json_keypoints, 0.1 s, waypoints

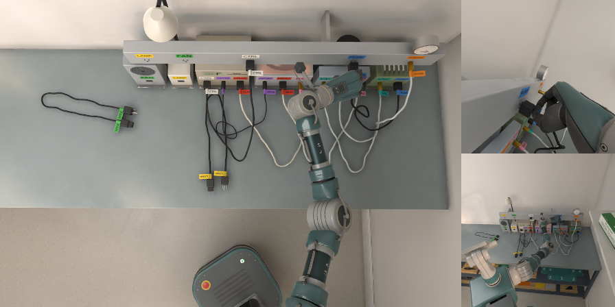R 539 -748 1082, 12 -66 -74, -31 -74 60, 0, tips 16 42 121, 17 54 122, 6 44 67, -10 40 60, -21 39 55. Base. Camera 420 -220 2125, 11 -8 -99, -54 -84 0
{"arm": {"points": [524.2, -668.8, 1170.8, 542.2, -740.5, 1075.8, 536.0, -755.2, 1087.8], "thumb": [16.0, 42.4, 120.7], "index": [16.7, 53.5, 121.9], "middle": [6.4, 43.6, 67.5], "ring": [-9.5, 40.0, 60.0], "little": [-20.7, 39.5, 54.7]}, "base": [0.0, 0.0, 0.000]}

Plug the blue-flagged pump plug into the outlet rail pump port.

{"arm": {"points": [537.1, -673.8, 1167.3, 556.2, -744.7, 1071.9, 549.9, -759.5, 1083.7], "thumb": [18.0, 58.5, 113.9], "index": [19.8, 37.5, 115.1], "middle": [6.5, 44.7, 63.7], "ring": [-9.6, 40.1, 58.4], "little": [-21.0, 40.5, 51.9]}, "base": [-0.5, 0.3, -0.002]}
